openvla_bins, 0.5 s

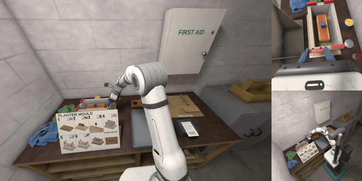R -222 98 745, -55 69 46, -6 -59 81, 51. Base. Head -5 36. Camera 704, 0 -81 -59

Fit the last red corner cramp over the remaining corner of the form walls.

123 129 128 128 124 126 97 128 128 128 128 128
